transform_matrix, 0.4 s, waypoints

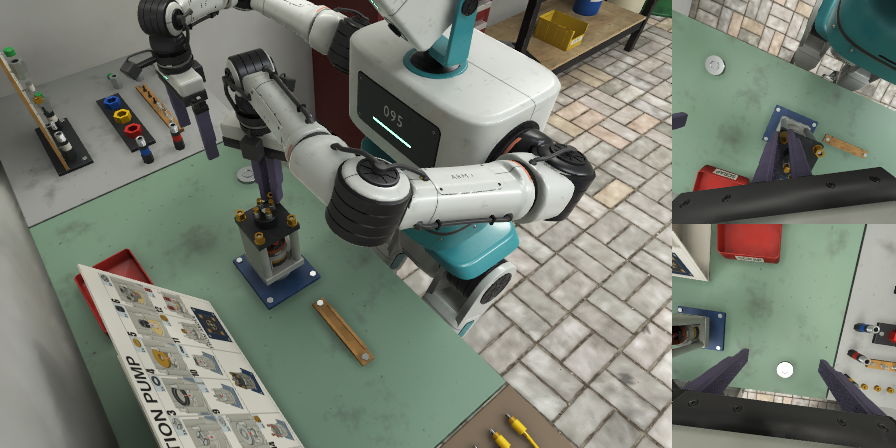R 378 -362 192, 0 1 -100, 4 -100 -1, 128. L 332 -123 185, 0 0 -100, -56 83 0, 14. Base. Camera 574 458 815, -36 -54 -76, -82 57 -1
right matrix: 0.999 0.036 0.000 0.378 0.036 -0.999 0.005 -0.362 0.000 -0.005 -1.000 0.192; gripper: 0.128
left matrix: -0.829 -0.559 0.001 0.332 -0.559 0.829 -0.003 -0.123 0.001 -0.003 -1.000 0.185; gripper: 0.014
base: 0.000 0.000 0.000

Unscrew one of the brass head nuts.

right matrix: 0.999 0.036 0.000 0.378 0.036 -0.999 0.005 -0.361 0.000 -0.005 -1.000 0.192
left matrix: -0.035 -0.999 0.003 0.332 -0.999 0.035 -0.002 -0.121 0.002 -0.004 -1.000 0.185; gripper: 0.000
